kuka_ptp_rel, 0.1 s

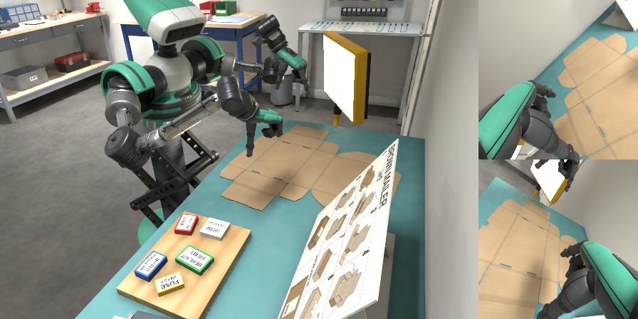R joints 82 44 -42 83 99 -89 -40, 572 -182 162, 4 10 -99, 25 96 11, 72, tips 15 -12 123, 15 105 124, 6 44 74, -10 40 66, -21 39 60. L joints 83 33 -39 114 51 -115 51, 513 127 207, 0 0 -100, -100 0 0, 71, tips 15 12 123, 15 -105 124, 6 -43 74, -10 -40 66, -21 -39 59. Torso joints 187. Base. Camera 972 -897 616, -48 70 -53, 84 54 -5

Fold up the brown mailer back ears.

R: PTP_REL {A1 0.00, A2 -0.60, A3 -0.29, A4 -1.22, A5 -0.24, A6 0.09, A7 -1.04}
R: GRIP(57.5)
R: SET_thumb({thumb_x 0.0, thumb_y 4.0, thumb_z 0.2})
R: SET_index({index_x 0.0, index_y -4.1, index_z 0.2})
L: PTP_REL {A1 -0.19, A2 2.75, A3 -1.19, A4 -0.50, A5 2.59, A6 5.17, A7 -3.27}
L: GRIP(53.8)
L: SET_thumb({thumb_x 0.0, thumb_y -4.0, thumb_z 0.2})
L: SET_index({index_x 0.0, index_y 4.3, index_z -2.6})
